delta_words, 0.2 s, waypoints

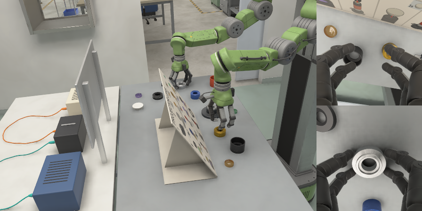R 66 754 1435, 0 100 0, 89 0 45, 50, tips 18 -33 147, 18 33 147, -18 33 147, -18 -33 147. L 189 653 906, 0 100 0, -30 0 95, 48, tips 18 32 147, 18 -32 146, -18 -32 146, -18 32 146. Base. Camera 1625, -4 53 85, 100 8 0

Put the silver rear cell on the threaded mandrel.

R right 0 tipaway 0 close 10t500506500i500494500m500494500r500506500 L right 0 tipaway 0t500500500i500500500m500500500r500500500 B500499500
